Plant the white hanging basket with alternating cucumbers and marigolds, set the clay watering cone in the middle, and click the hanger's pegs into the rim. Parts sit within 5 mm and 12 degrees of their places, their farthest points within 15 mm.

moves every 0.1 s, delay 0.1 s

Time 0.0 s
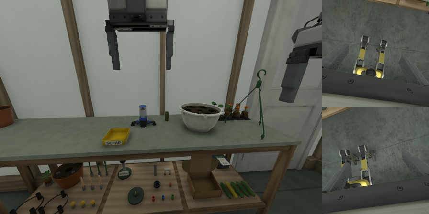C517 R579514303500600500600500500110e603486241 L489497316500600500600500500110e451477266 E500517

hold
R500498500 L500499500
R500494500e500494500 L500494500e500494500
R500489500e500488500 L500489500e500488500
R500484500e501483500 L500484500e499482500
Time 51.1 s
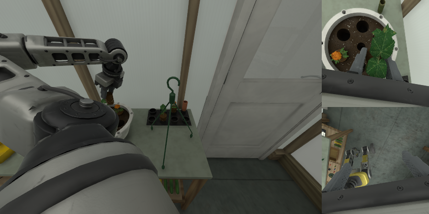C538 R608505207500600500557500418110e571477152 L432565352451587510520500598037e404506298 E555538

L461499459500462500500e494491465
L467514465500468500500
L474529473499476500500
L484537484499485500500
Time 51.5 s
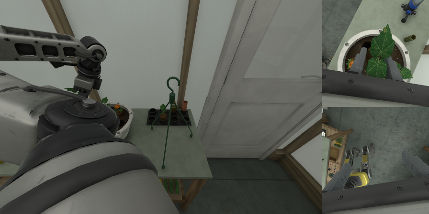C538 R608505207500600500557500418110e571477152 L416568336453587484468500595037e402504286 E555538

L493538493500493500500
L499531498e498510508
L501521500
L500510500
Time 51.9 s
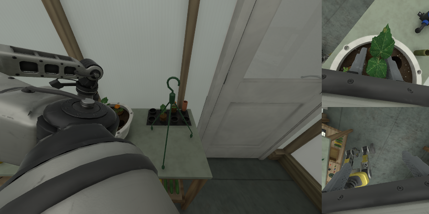C538 R608505207500600500557500418110e571477152 L413582332455587479459500591037e401507289 E555538

L500502500
hold
hold
L500507500
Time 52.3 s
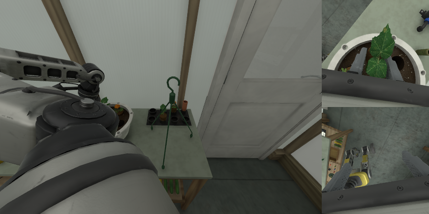C538 R608505207500600500557500418110e571477152 L413584333455587479459500591037e401507289 E555538

L500515500
L500520501
L500521500
L500520500
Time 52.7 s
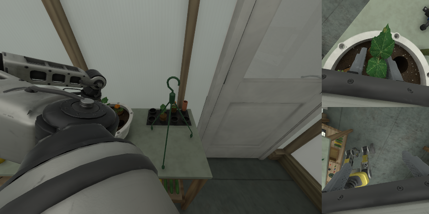C538 R608505207500600500557500418110e571477152 L413592333455587479459500591037e401509293 E555538

L500517500e499508507
L500513500
L500510500
L500506500
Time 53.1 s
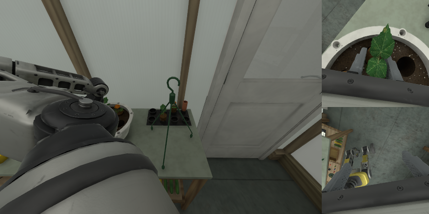C538 R608505207500600500557500418110e571477152 L413598333455587479459500591037e401512295 E555538

hold
hold
hold
L500499500500500500519
hold
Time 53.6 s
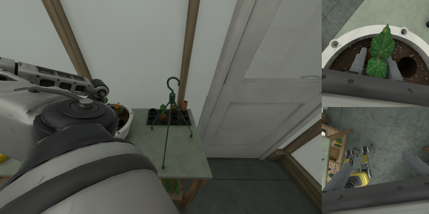C538 R608505207500600500557500418110e571477152 L413598333455587480459500591037e401512296 E555538

hold
hold
hold
hold
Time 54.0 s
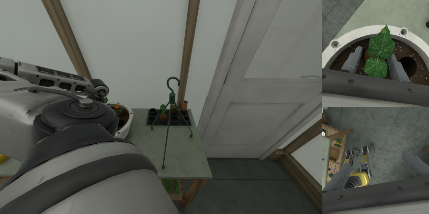C538 R608505207500600500557500418110e571477152 L413598333455587479459500591056e401512296 E555538

L500491500500500500503
L501479500
L505465502500503499500
L513457507500508497500e499493486
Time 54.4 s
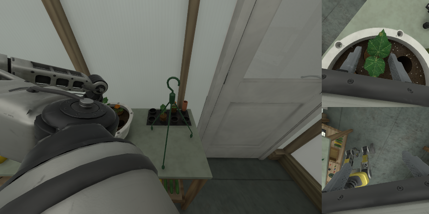C538 R608505207500600500557500418110e571477152 L414590333455587480460500592059e401509292 E555538

L531467517499520493500e500501501
L549484527499531489500e502509519
L560498532498537487500e504514531
L563505533498539486500e507518536
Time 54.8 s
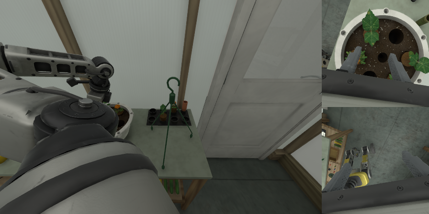C538 R608505207500600500557500418110e571477152 L433581343463593496500504600059e402512298 E555538

L563507532497539486500e511519539
L563507531496538486500e516518541
L563506530494538487500e521520543
L563506529493538489500e527521545
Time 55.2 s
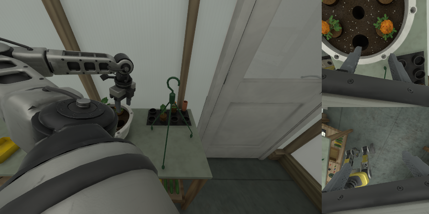C538 R608505207500600500557500418110e571477152 L460583357484599505556505582059e409520316 E555538

L563506528491538490500e532523545
L562506528489539491500e540525545
L561506527488539492500
L558508526488538493500
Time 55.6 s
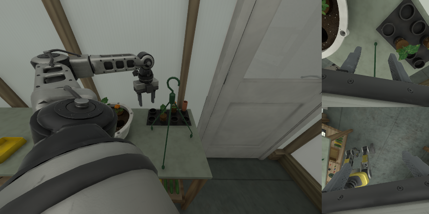C538 R608505207500600500557500418110e571477152 L488586369498600494593505537059e427531336 E555538

L549516521490532494500
L536524515493524495500
L518525508497513497500
L505521503
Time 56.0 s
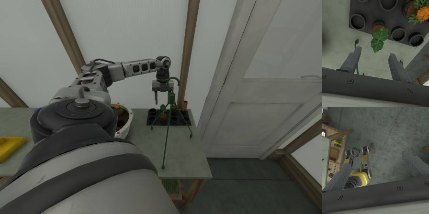C538 R608505207500600500557500418110e571477151 L504595375500598482600500501059e444539344 E555538

L500512501
hold
hold
hold
L498508500
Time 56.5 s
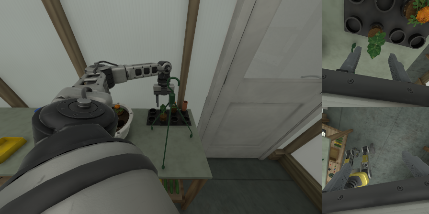C538 R608505207500600500557500418110e571477152 L504598376501599483600500501059e444539345 E555538

L498518501
L498528501
L499534500
L500533500
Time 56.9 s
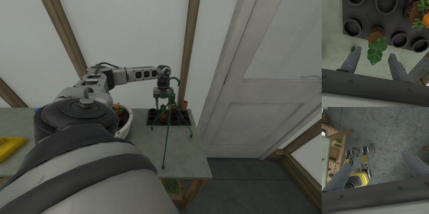C538 R608505207500600500557500418110e571477152 L503607376500598483600500501059e445542345 E555538

L500528500
L500521500
L500516500
L500509500
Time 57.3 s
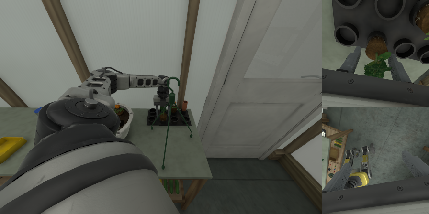C538 R608505207500600500557500418110e571477152 L503618376500598483600500501059e447545345 E555538

hold
hold
hold
L500500500500500500497
L500500501500500500496
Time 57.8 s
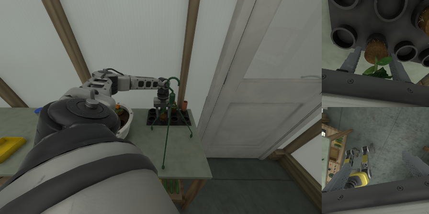C538 R608505207500600500557500418110e571477152 L503619376500599483600500501059e447545345 E555538

L500500500500500500497
hold
L500500500500500500497
hold
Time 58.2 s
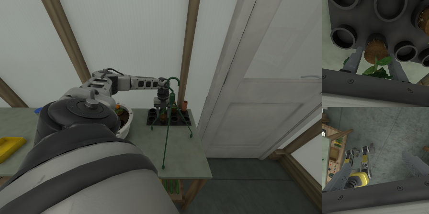C538 R608505207500600500557500418110e571477152 L503619376501599483600500501050e447545345 E555538

L500500500500500500497
hold
L500500500500500500497
hold
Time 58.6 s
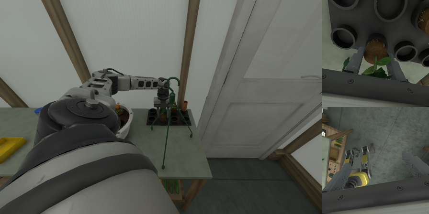C538 R608505207500600500557500418110e571477152 L503619376501599483600500501046e447545345 E555538

hold
L500500500500501500497
hold
hold
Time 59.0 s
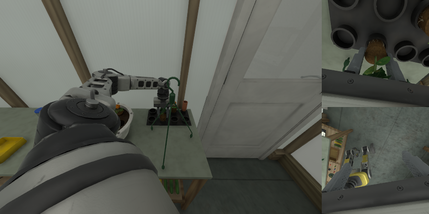C538 R608505207500600500557500418110e571477152 L503619376500599483600500500043e447545345 E555538

L500500500500500500497
hold
hold
L500491500500500500497
L500480500
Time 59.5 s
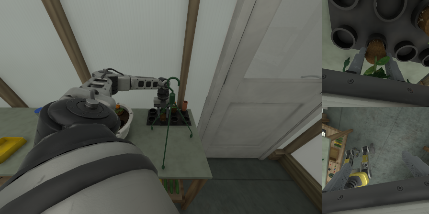C538 R608505207500600500557500418110e571477152 L503618376500598483600500500040e447545345 E555538

L500467500500499500500
L498456499500498500500
L489449494500494500497
L479448487500489500496
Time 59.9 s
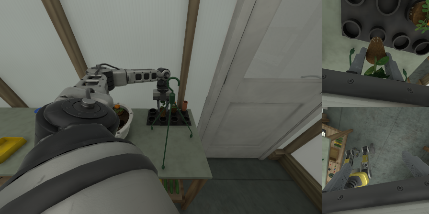C538 R608505207500600500557500418110e571477152 L501600375501599483600500505038e441539343 E555538

L467458480499482500508
L457470474499476500508
L451479471499473500500e448474462
L450483469499473500500e450475454
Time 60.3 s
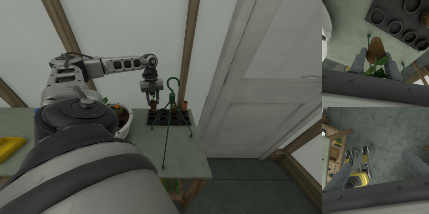C538 R608505207500600500557500418110e571477152 L484586365506599485593500537037e422528332 E555538

L450484469499472500500
L449484470499472500500
L449485470499472500500
L451487471500473500500
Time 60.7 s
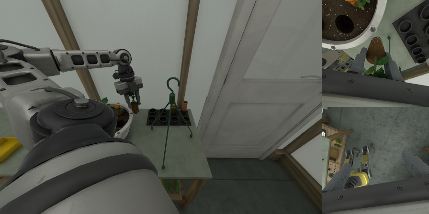C538 R608505207500600500557500418110e571477152 L462579352513598488570499571037e404518307 E555538

L459499475500478500500e482492446
L469513482499483500500e490499463
L483518491499491501500e495501482
L494516498500497501500
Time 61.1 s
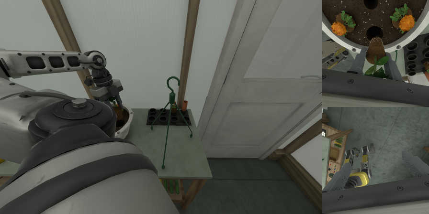C538 R608505207500600500557500418110e571477152 L448582343515598491549500587037e399515290 E555538

L499510500
hold
hold
hold
L500507500
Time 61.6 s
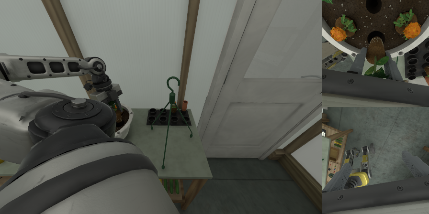C538 R608505207500600500557500418110e571477152 L448585343515599492549500587037e399516290 E555538

L500515500
L500520499
L500521500
L500520500
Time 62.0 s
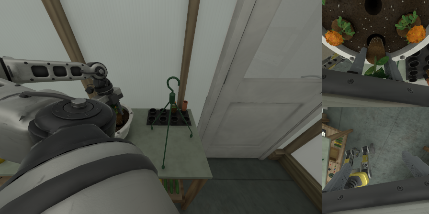C538 R608505207500600500557500418110e571477152 L448591343515598492549500587037e399517292 E555538

L500517500
L500513500
L500510500
hold
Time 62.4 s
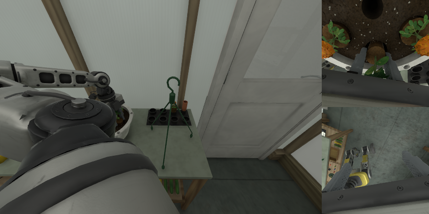C538 R608505207500600500557500418110e571477152 L448598343515599492549500587037e400518294 E555538

L500501500
hold
hold
L500500500500500500519
hold
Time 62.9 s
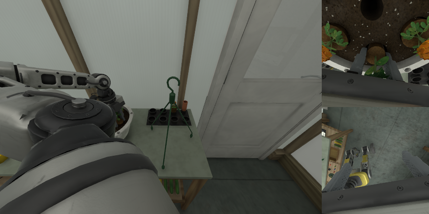C538 R608505207500600500557500418110e571477152 L448599343515599492549500587042e400518295 E555538

hold
hold
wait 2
L500492500500500500503
L500482500e498500493
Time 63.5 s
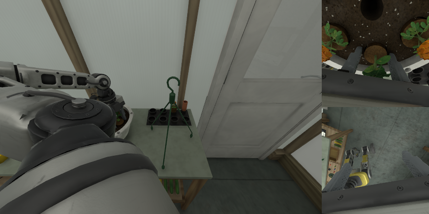C538 R608505207500600500557500418110e571477152 L448599343515599492549500587057e400517294 E555538

L501469501
L504459503500502500500
L515456510501506502500
L527460520502510503500
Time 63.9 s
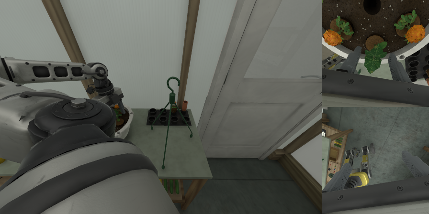C538 R608505207500600500557500418110e571477152 L449584344514599492551500586059e400515294 E555538

L538478528503514504500
L545496534504516504500e523510557
L548507536504517504500e530517560
L549511536505518504500e534523556
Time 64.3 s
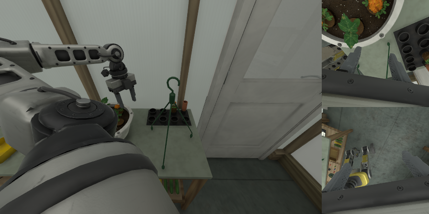C538 R608505207500600500557500418110e571477152 L466577357507600495568499573059e410519316 E555538

L548513535506518504500
L548512536506517504500
L548513536506517504500
L549513536506518503500
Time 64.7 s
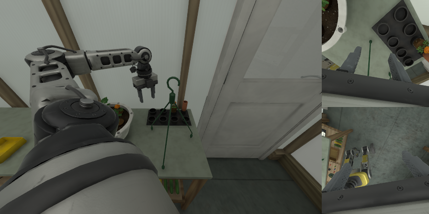C538 R608505207500600500557500418110e571477152 L487582372500600501585499553059e428531337 E555538

L548513536506518503500
L548512537507517502500
L549512537507517502500
L547514535507517502500
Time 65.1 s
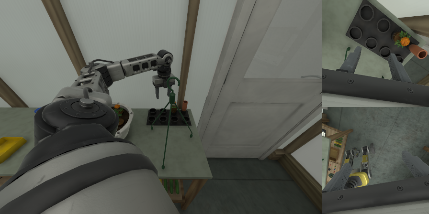C538 R608505207500600500557500418110e571477152 L508587388498600510596499529059e451542346 E555538

L536522527506514502500
L523528519505509501500
L511525511503505500500
L503519505
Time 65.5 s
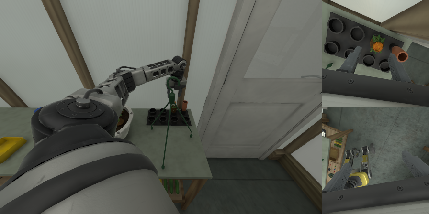C538 R608505207500600500557500418110e571477152 L522597398498599516599500512059e464547348 E555538

L500510501
hold
hold
hold
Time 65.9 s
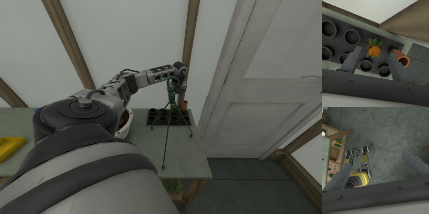C538 R608505207500600500557500418110e571477152 L523601399498599517599500511059e465548348 E555538

L500507499
L499515499
L499525499
L500530499
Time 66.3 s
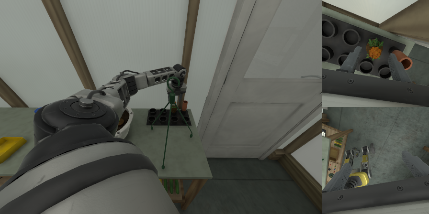C538 R608505207500600500557500418110e571477152 L522607398498599517599500511059e464550347 E555538

L501528500
L500523500
L499518500
L500514500
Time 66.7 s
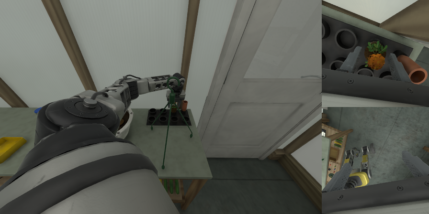C538 R608505207500600500557500418110e571477152 L522617398498599517599500511059e466553346 E555538

L500508500
hold
hold
L500499500500500500497
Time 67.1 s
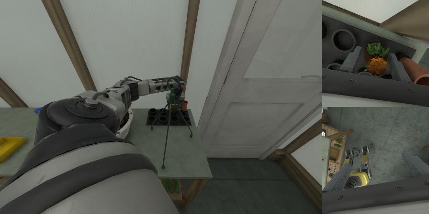C538 R608505207500600500557500418110e571477152 L522619398498599517599500511059e466554346 E555538

L500500500500500500496
L500500500500500500497
hold
L500500500500500500497
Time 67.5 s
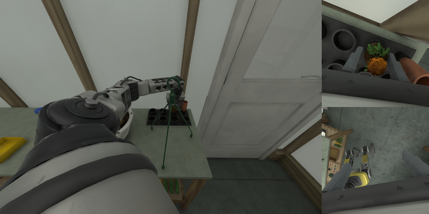C538 R608505207500600500557500418110e571477152 L522619398498599517599500511053e466554346 E555538

hold
L500500500500500500497
hold
L500500500500500500497
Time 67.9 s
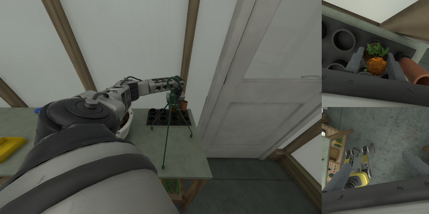C538 R608505207500600500557500418110e571477152 L522619398498599517599500511047e466554346 E555538

hold
hold
L500500500500500500497
hold
hold
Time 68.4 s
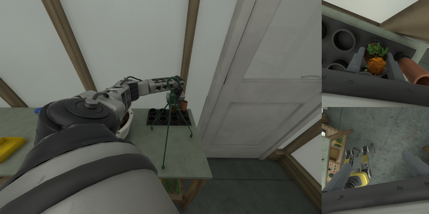C538 R608505207500600500557500418110e571477152 L522619398498598517599500511043e466554346 E555538

L500500500500500500497
hold
hold
L500491500500500500497
L500480500
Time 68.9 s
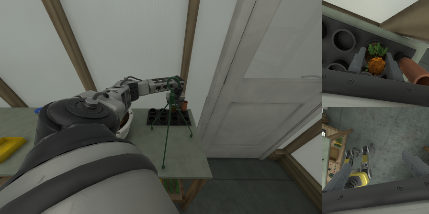C538 R608505207500600500557500418110e571477152 L522619398498599517599500511040e466554346 E555538

L499466500500499500500
L496455498500498500500
L486449494500494500497
L474449490500489500496
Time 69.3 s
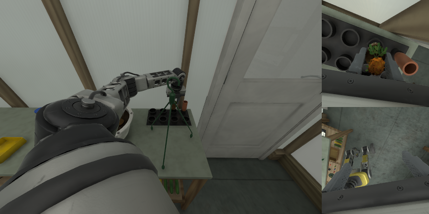C538 R608505207500600500557500418110e571477152 L521603397498598517599500513039e461547347 E555538

L461458485500484500508
L450469481499479500508
L444478478499477500500
L442483477499476500500
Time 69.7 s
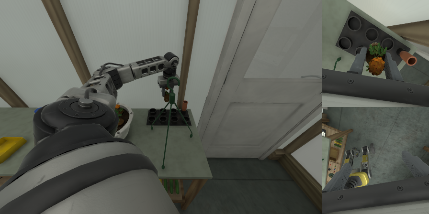C538 R608505207500600500557500418110e571477152 L503586391494598516592499538037e442539344 E555538

L442484477499475501500
L442484477499475501500
L442485476500475500500e457473467
L442485476500475500500
